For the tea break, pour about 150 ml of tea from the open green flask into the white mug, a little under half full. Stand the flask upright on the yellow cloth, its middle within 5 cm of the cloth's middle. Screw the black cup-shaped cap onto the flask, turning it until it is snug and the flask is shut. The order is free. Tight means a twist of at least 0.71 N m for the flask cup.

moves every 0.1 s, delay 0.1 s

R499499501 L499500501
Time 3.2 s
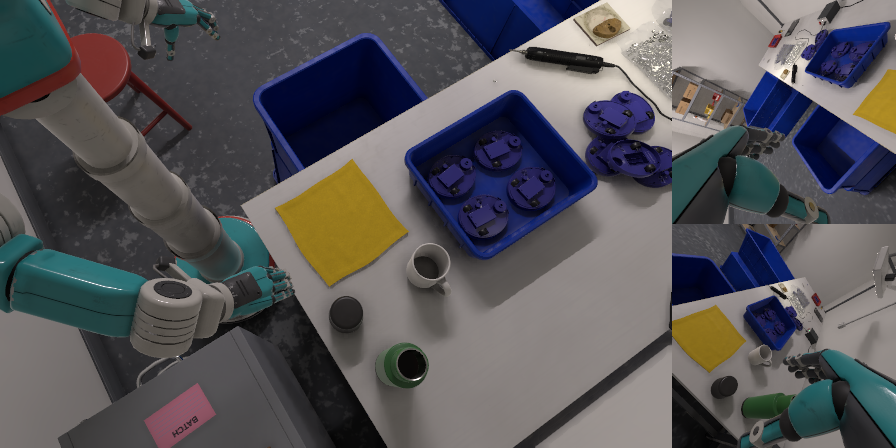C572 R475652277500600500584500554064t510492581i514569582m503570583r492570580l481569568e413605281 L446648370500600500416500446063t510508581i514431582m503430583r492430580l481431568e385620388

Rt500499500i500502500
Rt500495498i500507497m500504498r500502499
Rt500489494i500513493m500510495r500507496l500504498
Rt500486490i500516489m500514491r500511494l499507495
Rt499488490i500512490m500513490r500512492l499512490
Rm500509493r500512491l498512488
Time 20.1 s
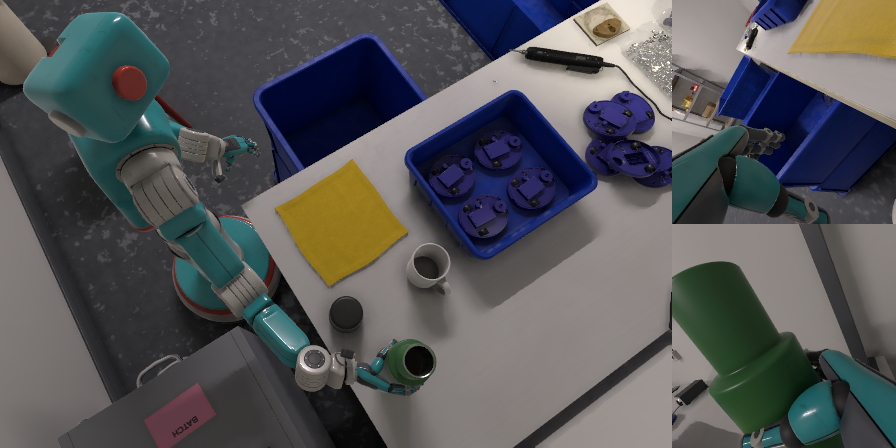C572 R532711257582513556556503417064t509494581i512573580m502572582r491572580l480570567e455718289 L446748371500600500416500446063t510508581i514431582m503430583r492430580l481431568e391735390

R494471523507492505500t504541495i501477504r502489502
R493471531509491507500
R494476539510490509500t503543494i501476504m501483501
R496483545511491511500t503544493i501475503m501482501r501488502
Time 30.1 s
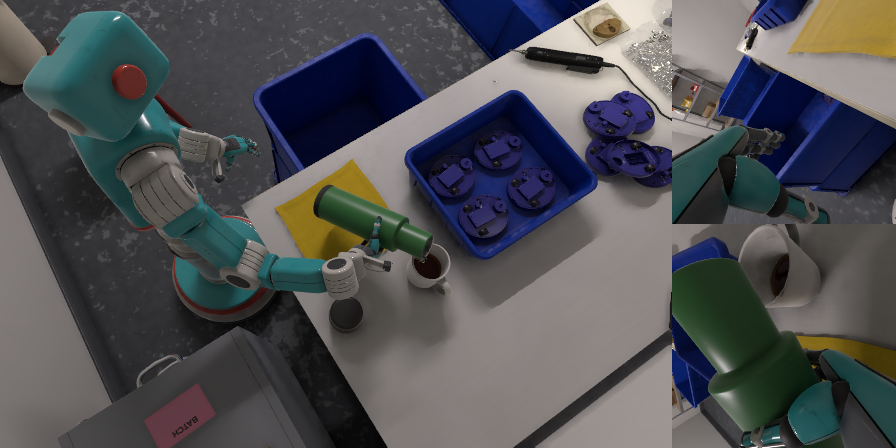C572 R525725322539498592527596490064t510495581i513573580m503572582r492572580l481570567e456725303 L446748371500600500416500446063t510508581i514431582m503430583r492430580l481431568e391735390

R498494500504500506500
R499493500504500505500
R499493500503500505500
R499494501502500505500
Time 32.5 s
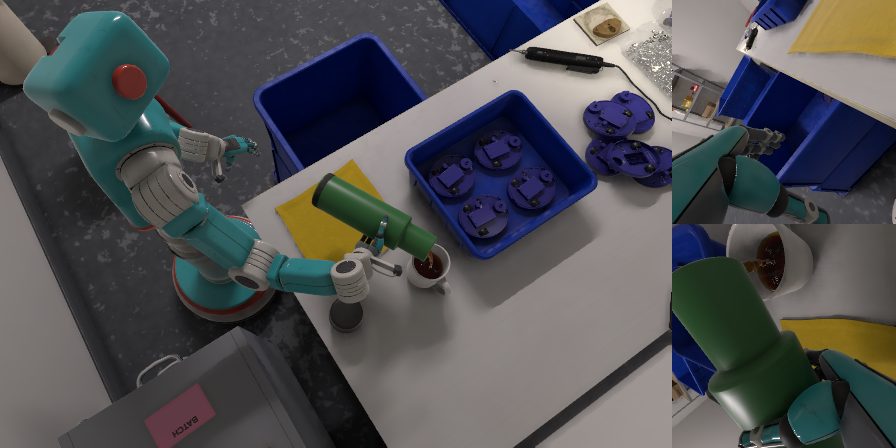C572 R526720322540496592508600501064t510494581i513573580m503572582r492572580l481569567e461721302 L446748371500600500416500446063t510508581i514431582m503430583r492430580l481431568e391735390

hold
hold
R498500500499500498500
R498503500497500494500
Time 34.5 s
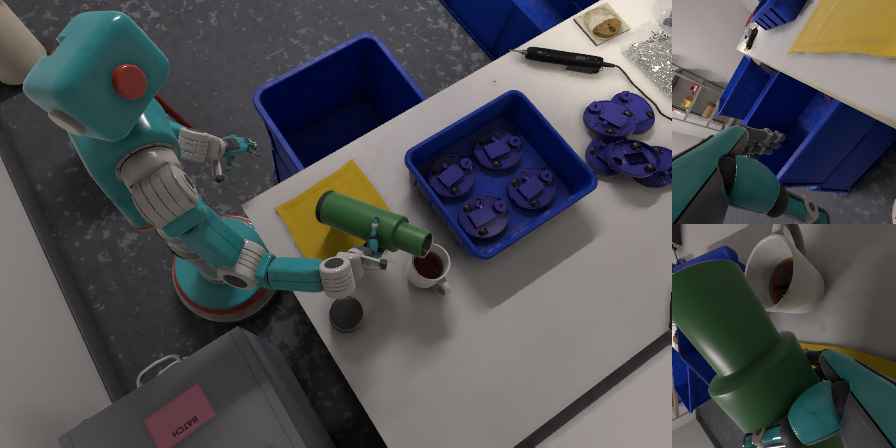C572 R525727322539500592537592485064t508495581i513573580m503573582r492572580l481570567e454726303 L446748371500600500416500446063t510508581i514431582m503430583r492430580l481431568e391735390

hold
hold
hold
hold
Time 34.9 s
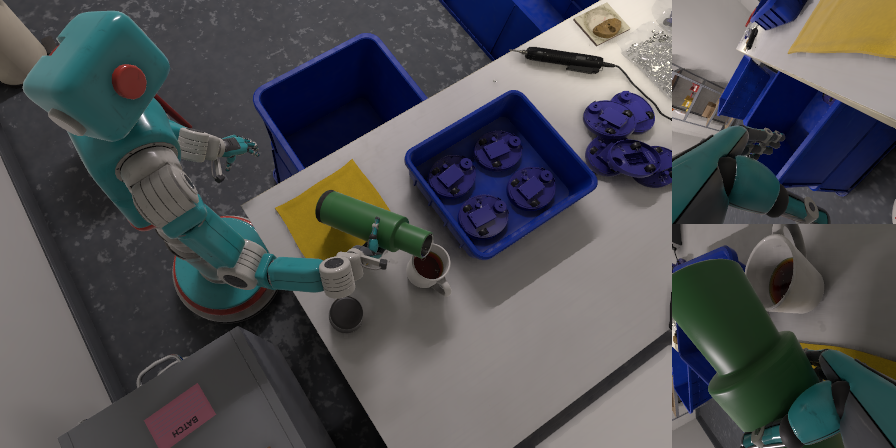C572 R525727322539500592537592485064t509495581i513573580m503573582r492572580l481570567e454726303 L446748371500600500416500446063t510508581i514431582m503430583r492430580l481431568e391735390

hold
hold
hold
hold
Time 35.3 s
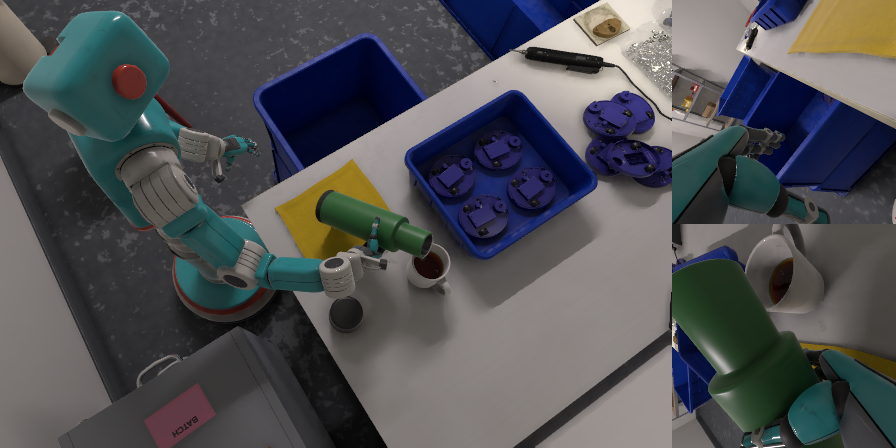C572 R525727322539500592537592485064t509495581i513573580m503573582r492572580l481570567e454726303 L446748371500600500416500446063t510508581i514431582m503430583r492430580l481431568e391735390

hold
hold
hold
hold
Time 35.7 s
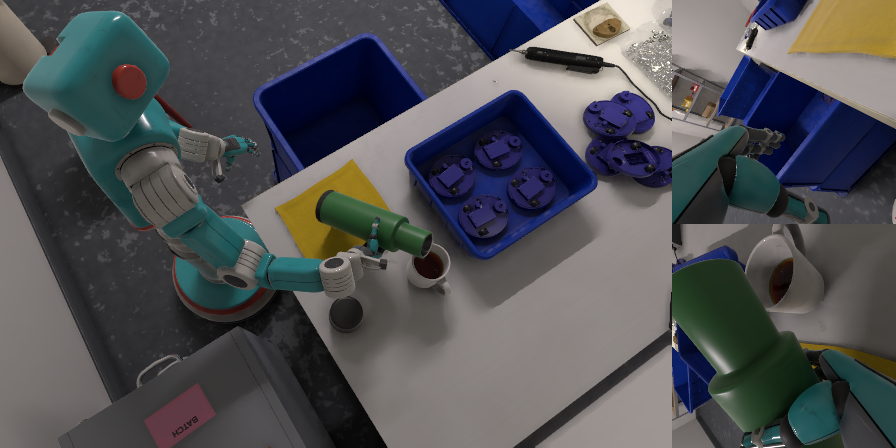C572 R525727322539500592537592485064t509495581i513573580m503573582r492572580l481570567e454726303 L446748371500600500416500446063t510508581i514431582m503430583r492430580l481431568e391735390

hold
R498496501499500498500
R497493501498501495500
R496489501496501492500
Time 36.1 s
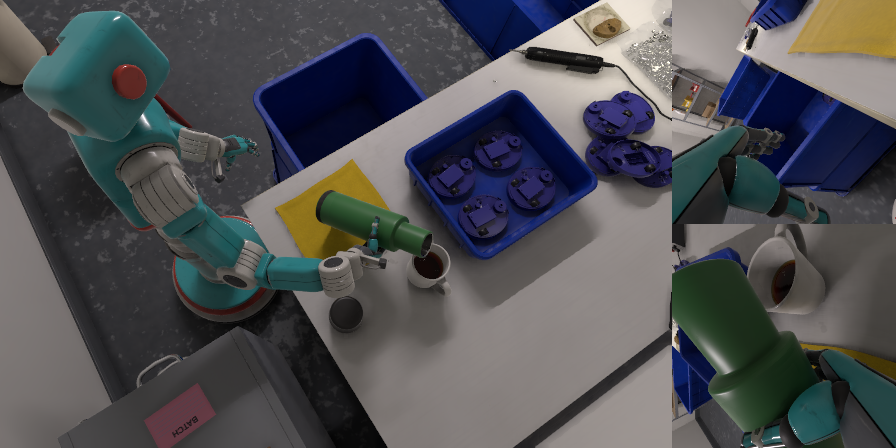C572 R525726322539500592539591483064t509495581i513573580m503573582r492572580l481570567e454726303 L446748371500600500416500446063t510508581i514431582m503430583r492430580l481431568e391735390

R496486501494502488500
R495483499494501486500
R494480497494500484500
R493478492494498484500
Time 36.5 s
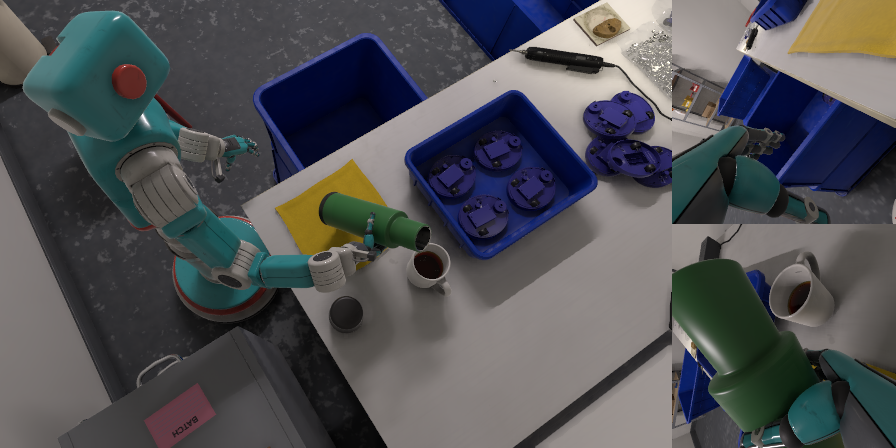C572 R524719322541500591558578474064t509495581i513573580m502572582r491572580l481570567e450728303 L446748371500600500416500446063t510508581i514431582m503430583r492430580l481431568e391735390

R492477489495497484500
R491476486495496483500t506549489l500497502
R491476486495495483500
R491477487495495484500
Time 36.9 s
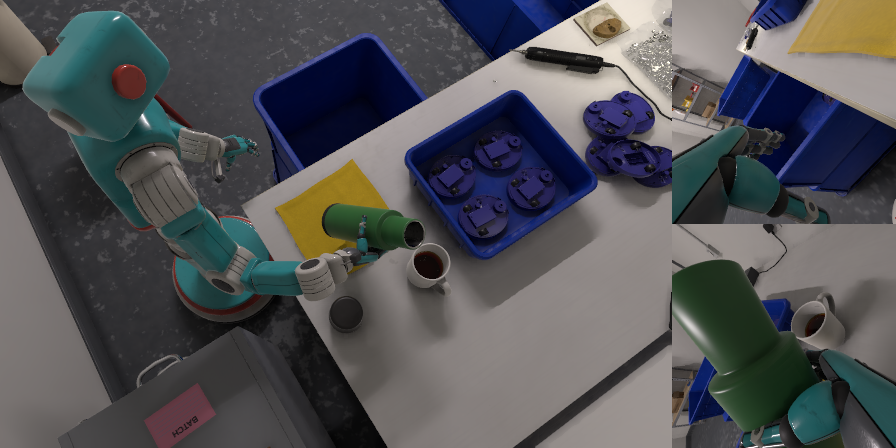C572 R520710316535498594577558472064t510494581i513573580m502572582r491572580l481570567e449727300 L446748371500600500416500446063t510508581i514431582m503430583r492430580l481431568e391735390

R490480490495495484500
R487487500495495484500
R484495512494495484500
R482503523493495484500t503549489
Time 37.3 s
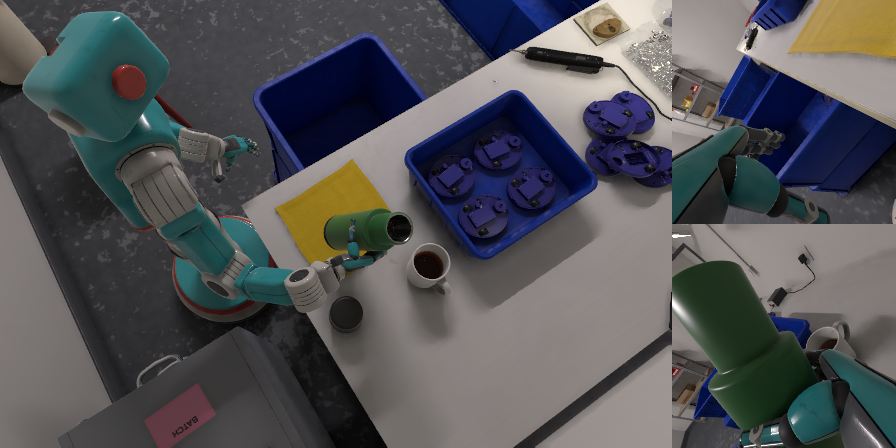C572 R515705316528499596590535474064t511494581i512572580m502572582r491571580l480569567e446729300 L446748371500600500416500446063t510508581i514431582m503430583r492430580l481431568e391735390

R481508530493495484500
R480510532493494485500e478510516
R480511532493495485500e475506508
R482513527493496487500t501549489r502483502l501498501e476503502
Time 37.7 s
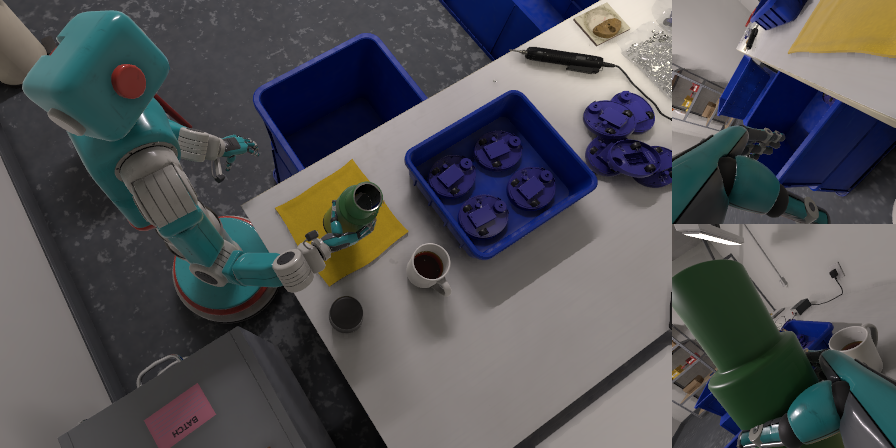C572 R508710329521504598597511479064t511494581i512572580m501572582r490571581l480569567e436733306 L446748371500600500416500446063t510508581i514431582m503430583r492430580l481431568e391735390

R486514521495496490500e481501499
R491515513497497494500e487500495
R495514506e491498492
R498509502500500499500t500549489i502474503r502484502l502498501e495498492
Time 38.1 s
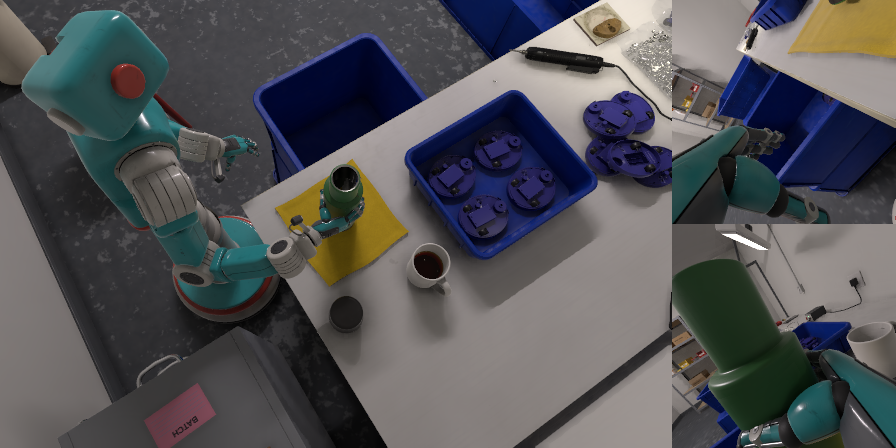C572 R504716335518507598598500482064t511494581i512572580m501572582r491571581l480569568e430733306 L446749371500600500416500446063t510508581i514431582m503430583r492430580l481431568e391735390

R498505501499500498500t499539496i501480504m502483501r502488502l501499501e499498493
Rt499514502i500493502m501494501r501496501l500499500
Rt500499500i499501500m500501500r500501499l500501500
Rt500498500i499504498m499504498r499504498l500502498
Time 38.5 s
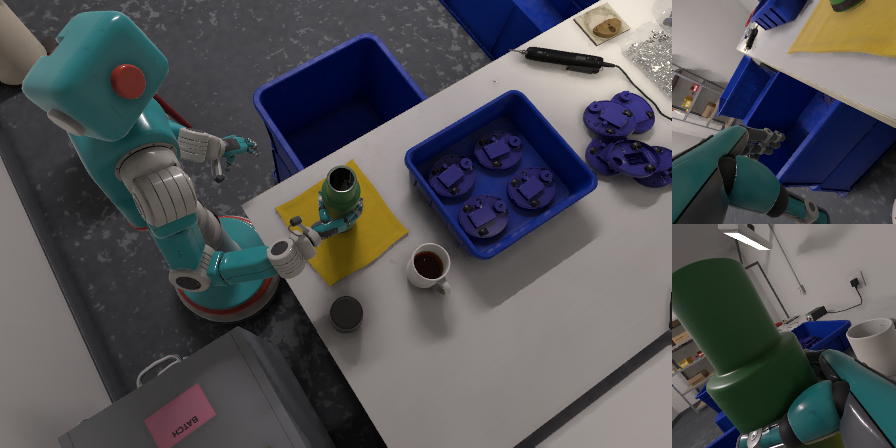C572 R503718336518508598598498482064t510491581i512572580m502571582r491571580l480568568e428732303 L446748371500600500416500446063t510508581i514431582m503430583r492430580l481431568e391735390

Rt501497499i500506496m499506496r500506497l500505496
Rt501489494i501514490m500515489r500516489l499512490
Rt499484488i502512491m501513490r501513490l499513488
Rt499488490i502508494r501509493
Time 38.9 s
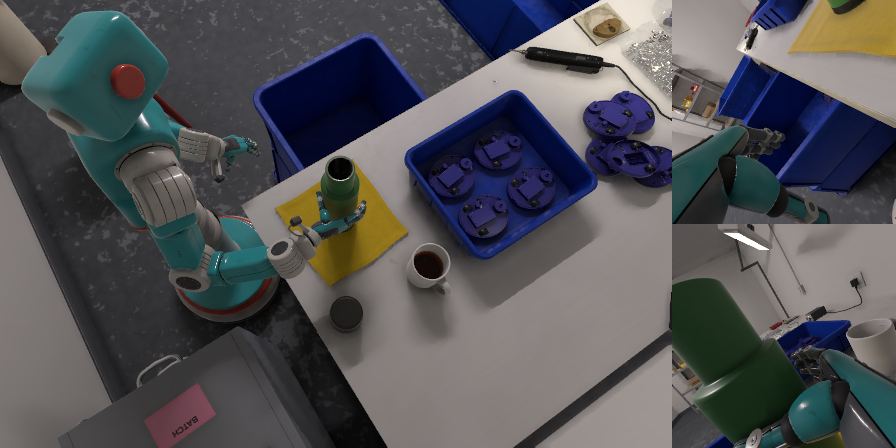C572 R504718336518508598598498482064t511481576i512585572m501585573r491584572l480580559e428732303 L446748371500600500416500446063t510508581i514431582m503430583r492430580l481431568e391735390

Rr501504497
hold
Rr500501499
hold
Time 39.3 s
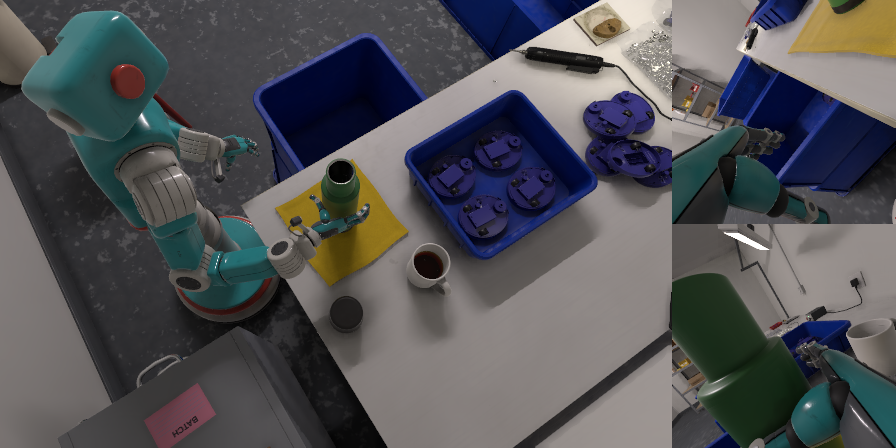C572 R504718336518508598598498482064t510475569i514587570m502587571r492588569l479583554e428732303 L446748371500600500416500446063t510508581i514431582m503430583r492430580l481431568e391735390

hold
hold
hold
Ri500501500
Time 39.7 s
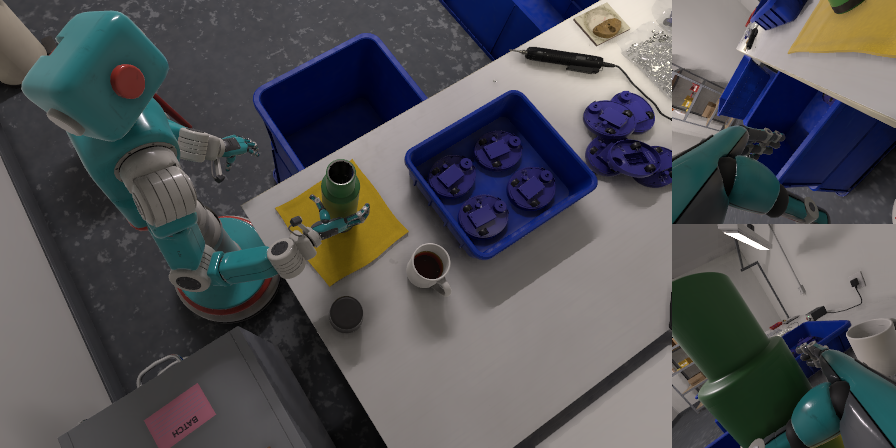C572 R504718336518508598598498482064t510475569i514587570m502588571r492588568l479583554e428732303 L446748371500600500416500446063t510508581i514431582m503430583r492430580l481431568e391735390

hold
Lt500502500i500497499m500499500
Lt500507497i500491496m500494498r500497499l500499499
Lt500512493i500489493m500488493r500492496l499495497
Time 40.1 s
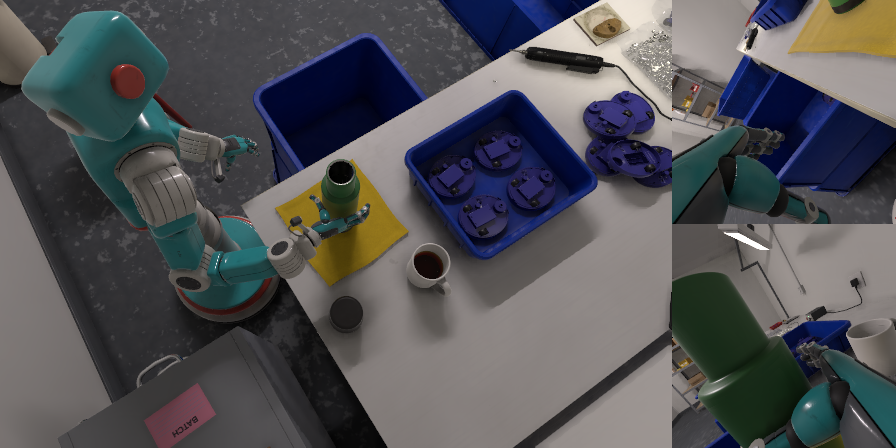C572 R504718336518508598598498482064t510475569i514588570m502588571r492588568l479583554e428732303 L446748371500600500416500446063t510510580i514427581m503429582r492429580l481431568e391735390

Lt500514490i500484488m500487491r500486491l499491493
Lt499511491i500489491m500488490r500486490l498487488
Li500494494m500492494l499491491
Lt500503498i500497496r500495496
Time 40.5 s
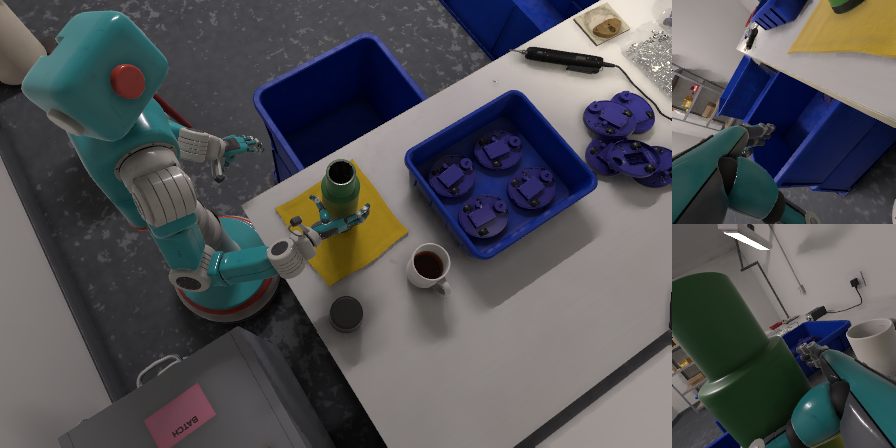C572 R504718336518508598598498482064t510475569i514588570m502588571r492588568l479583554e428732303 L446748371500600500416500446063t509524571i514415573m503414572r492414570l480421559e391735390

Lt501501499i500498497r500498498
Li500497496l500498497
Li500498497
Li500498497
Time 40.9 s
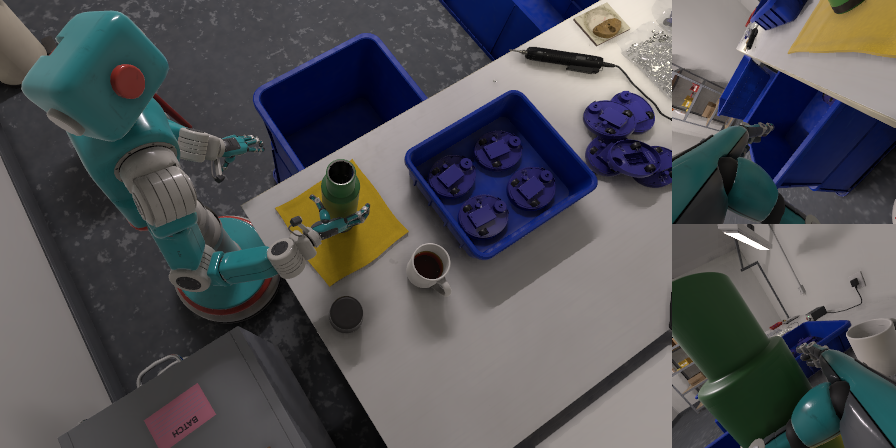C572 R504718336518508598598498482064t510475569i514588570m502588571r492588568l479583554e428732303 L446748371500600500416500446063t510525570i514414573m503412571r492412568l480420558e391735390

Li500498497l499498497
R499499499 Li500498497
R498498494 Li500498497
R496497487 Li501498497
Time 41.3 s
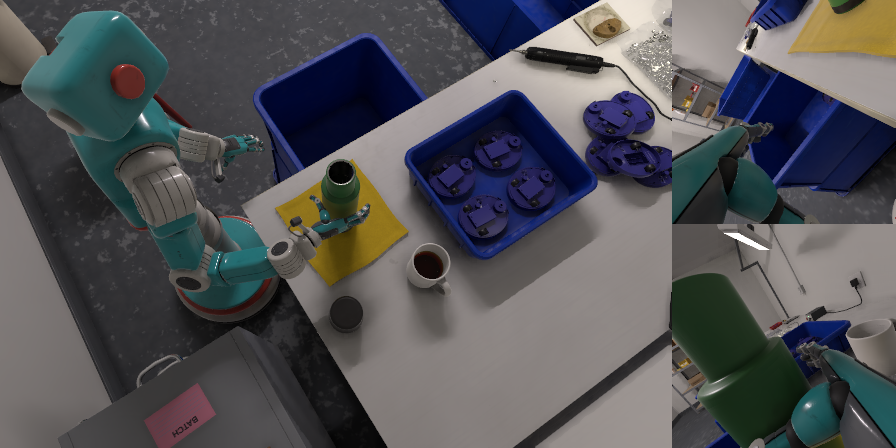C572 R504718335518508598598498482064t510475569i514588570m502588571r492588568l479583554e429732303 L446748371500600500416500446063t510525570i513414573m503412571r492412568l480419557e391735390

R495495477 Li501498497l499498497
R495492468498499500500 Li500498497
R498486467495497499500 Li500499498
R503481470491496498500 Li500499498
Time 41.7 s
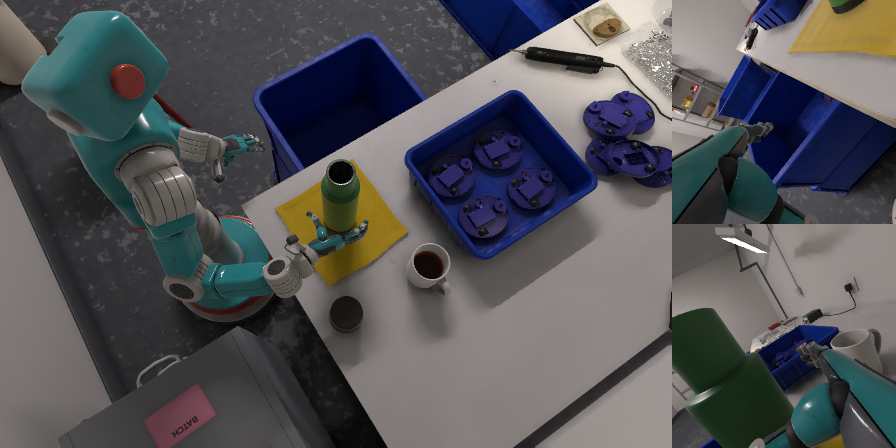C572 R502715323516511598599497484064t510475569i514588570m502588571r492588568l479583554e428729295 L446748371500600500416500446063t510525570i514414572m503412571r492412568l480418556e391735390

R509475475487494497500 Li500499498
R513471479485493496500 Li500498497
R514470480484493495500 Li500498497
R514470480483493495500 Li500498497
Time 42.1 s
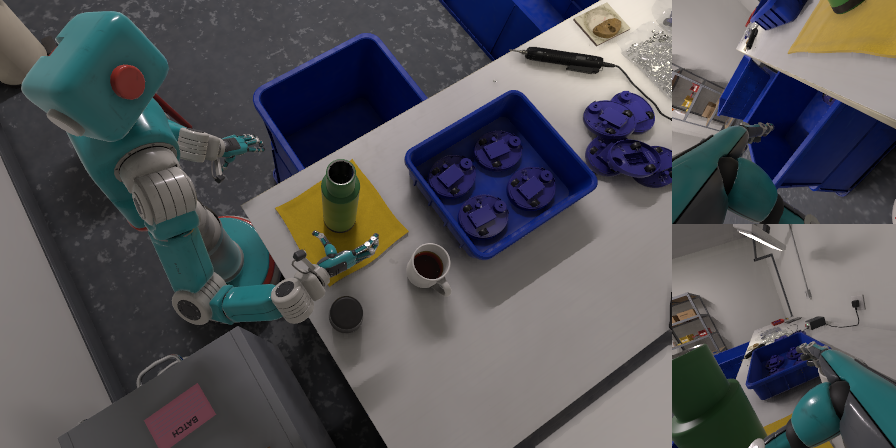C572 R508704312508531595599490495064t510475569i514588570m502588571r492588568l479583554e439720284 L446748371500600500416500446063t510525570i513414573m503412571r492412568l480418555e391735390

R513469481483493496500 Li500498497
R513470482483493496500 Li501498497
R512474483483492496500 Li501498497
R509480485483492496500 Li500498497
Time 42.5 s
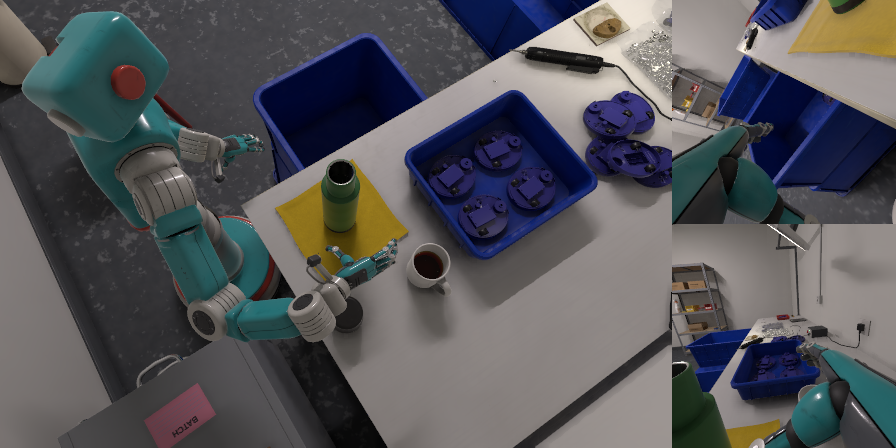C572 R514693304500553585598485510064t510475569i514588570m502588571r492588568l479583554e451706277 L446748371500600500416500446063t510525570i514414573m503412571r492412568l479417555e391735390

R503493490484493496500 Li500498497
R498507495484493496500 Li500498497
R493517498483493496500 Li500498497
R491523501483492496500 Li500499498
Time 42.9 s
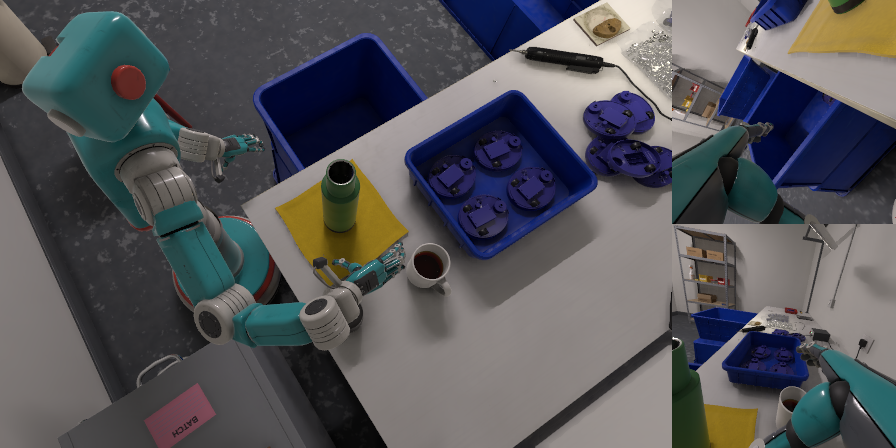C572 R514694301496570571596483522064t510475569i514588570m502588571r492588568l479583554e454700276 L446748371500600500416500446063t510525570i514414572m503412571r492412568l479417555e391735390

R490526502483492495500 Li500499498
R490527502483492496500 Li500499498
R490526500483493496500 Li500498497
R491526497483493496500 Li500498497
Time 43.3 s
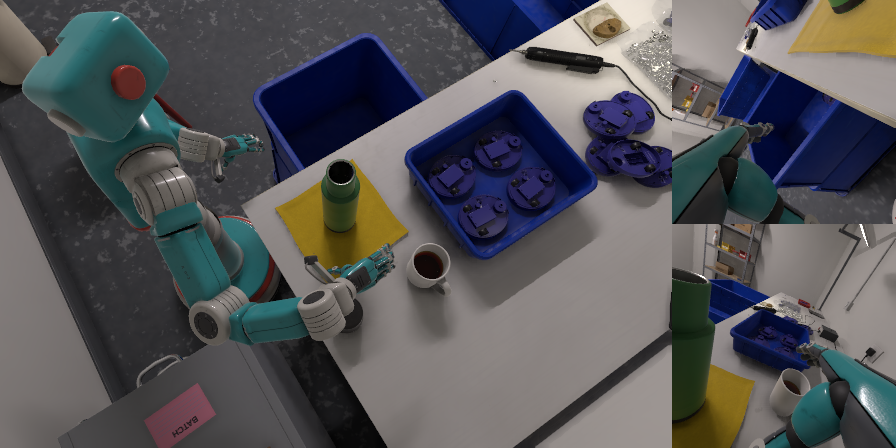C572 R510707300494587548591485539064t510475569i514588570m502588571r492588568l479583554e450704276 L446748371500600500416500446063t510525570i513414573m503412571r492412568l479417555e391735390

R492525491483493496500 Li501498497
R494525484483492496500 Li501498497
R495526478483492496500 Li501498497
R496526475484493496500 Li500498497
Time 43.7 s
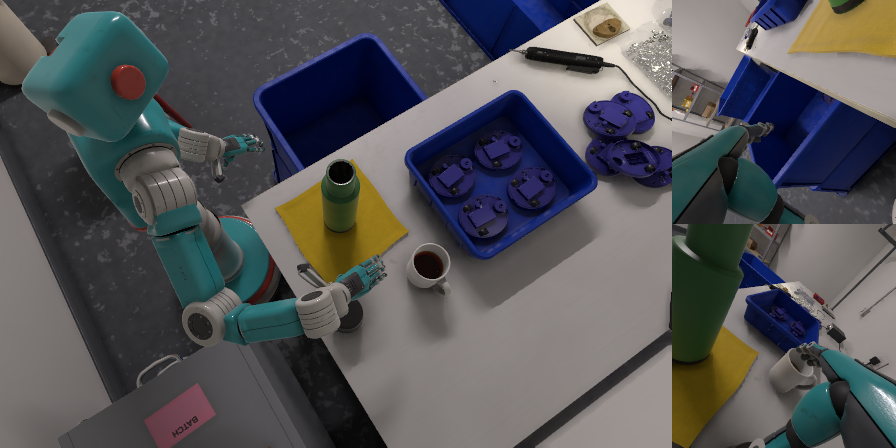C572 R508718294495597524585491552064t510475569i514588570m502588571r492588568l479583554e447706275 L446748371500600500416500446063t510525570i514414573m503412571r492412568l479417555e391735390

R496524475484493496500 Li500498497
R496522476485493496500 Li500498497
R497516482488495497500 Li500498497
R498510489492497498500 Li500499497
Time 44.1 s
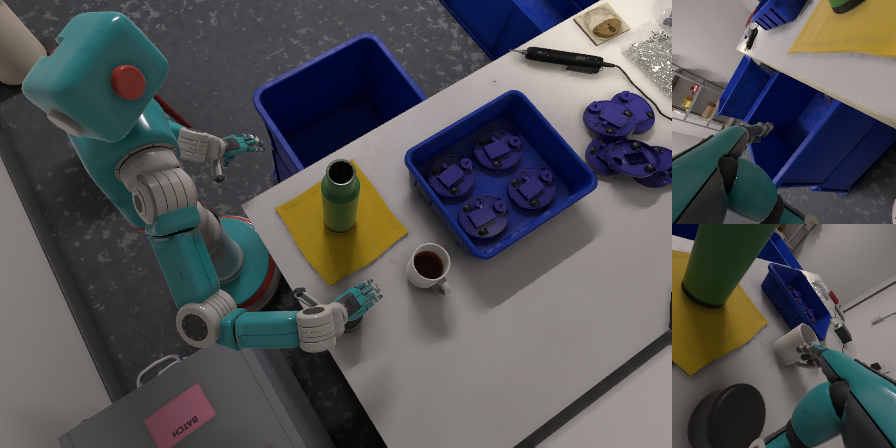C572 R507728283499600504579499561064t510475569i514588570m502588571r492588568l479583554e444707275 L446748371500600500416500446063t510525570i514414572m503412571r492412568l479417555e391735390

R498504495
hold
Li500499499
hold
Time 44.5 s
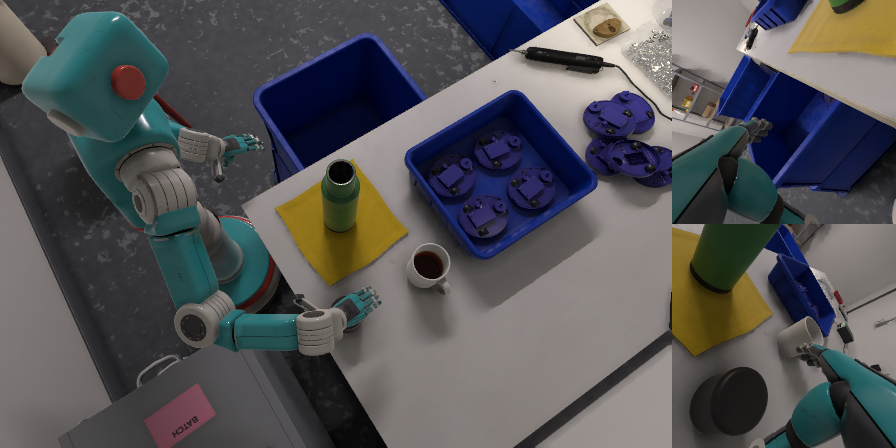C572 R507729282500600501579500562064t510475569i514588570m502588571r492588568l479583554e444707275 L446748371500600500416500446063t510525570i514413570m503412571r492412568l479417555e391735390

R499500501t500501501i500499500r500498501l500499501
R500506501t500504504i500497502m500499501
R501513501t500502502i500495504m501496504r500495504l501497504e501500500
R501520501t500502502i500500501m501500500
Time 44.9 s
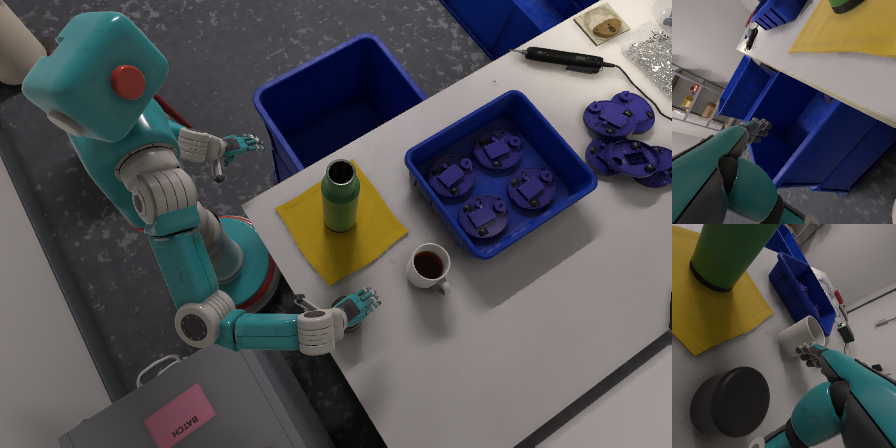C572 R508732282500600501579500562064t510478572i514585572m502586572r492586570l480582556e444707275 L446748371500600500416500446063t510525570i514412570m503412571r492412568l479417555e391735390

R501524502t500504503i500498501m500499501r500496504l501497504
R501524501t500502502i500496503m500495503r500497502
R500520501t500502502i500495504m500495504r500497502l501498502
R499514501t500501501i500496503m500495504
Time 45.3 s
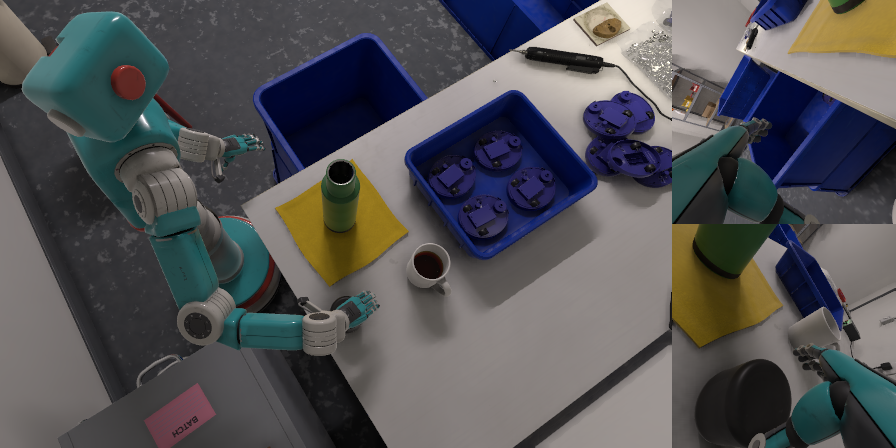C572 R508741282500600501579500562064t510480574i514582574m503583574r492582574l481579559e444709276 L446748371500600500416500446063t510525570i514412570m503412571r492412568l479417555e391735390

R498508500t500501501i500499500m500501500
R498504500t500503502i500497501m500499500r500495503l500496504
Rt500506503i500496502m500499500
Rt500507503i500495502m500497501r500501499l500500499
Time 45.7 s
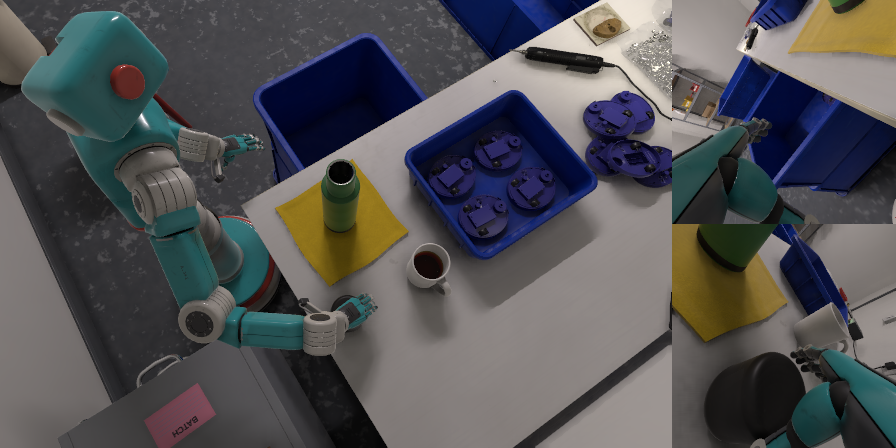C572 R508745282499600501579500562064t510482576i514578577m503581576r492577576l481575563e444710277 L446748371500600500416500446063t510525570i514412570m503412571r492412568l479417555e391735390

Rt500506503i500496502m500497501r500497502l500497502
Rt500505502m500497501
Rt500504502i500498501m500498501l500497502
Rt500503502i500498502m500498502r500497502l500499501
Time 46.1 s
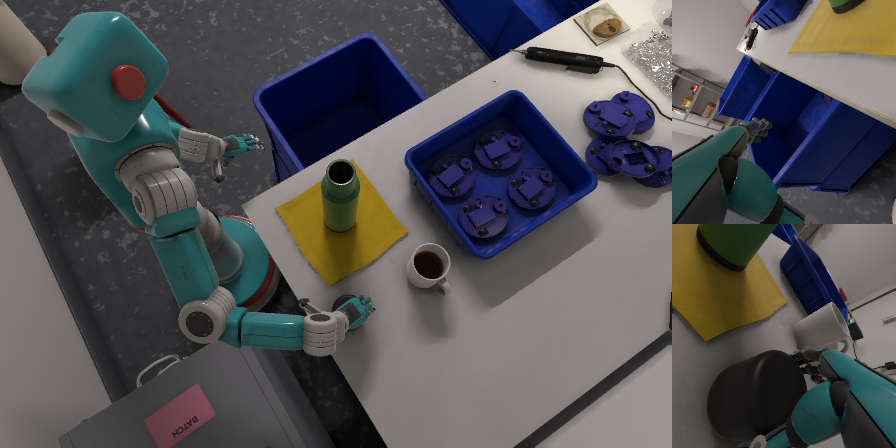C572 R508745282500600501579500562064t510488578i514574578m503577577r492574578l482571566e444710277 L446748371500600500416500446063t510525570i514412570m503412571r492412568l479417555e391735390

Rt500503501r500498501
Rt500503501i500498501m500498501r500497501l500499500
Rt500505501i500496501m500497501r500497501l500498501
Rt500505502i500495502m500496502r500497501
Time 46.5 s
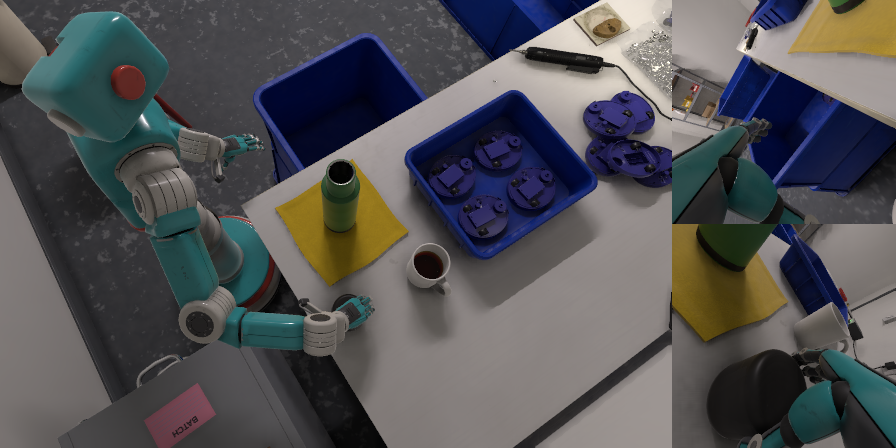C572 R508745282500600501579500562064t510491579i514572580m503575579r492571579l482569567e444710277 L446748371500600500416500446063t510525570i514412570m503412571r492412568l479417555e391735390

Rt501506502
Rt501507502i500494502m500497501r500498500l500499501
Rt501510502i500492503m500497501r500498500
Rt501511502i500491503m500497501r500498500l500498501
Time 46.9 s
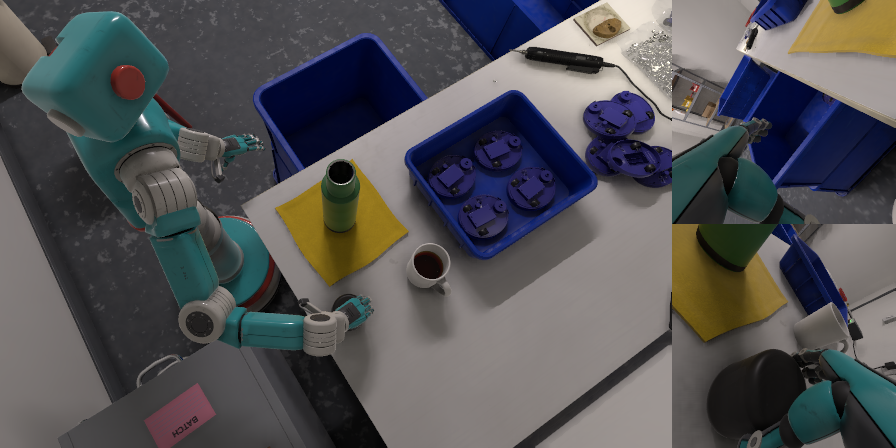C572 R508745282500600501579500562064t510492580i514572580m503571581r492568580l482568568e444710277 L446748371500600500416500446063t510525570i514412570m503412571r492412568l479417555e391735390

Rt500512502i500490503m500497501
R499496500i499489503
R499493500
R499494501
